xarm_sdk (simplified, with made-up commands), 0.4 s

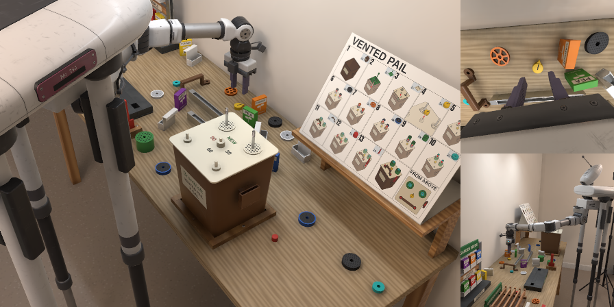R 865 -59 87, 0 0 -100, -28 -96 0, 44. Base. Camera -512 -776 1117, 67 36 -65, 49 -87 1
arm.set_servo_cartesian([864.5, -59.1, 87.3, 179.8, 0.2, -16.0])
arm.set_gripper_position(341)
base.move(0.0, 0.0, 0.0)

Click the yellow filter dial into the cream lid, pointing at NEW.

arm.set_servo_cartesian([862.5, -58.9, 45.7, 180.2, -0.1, -18.0])
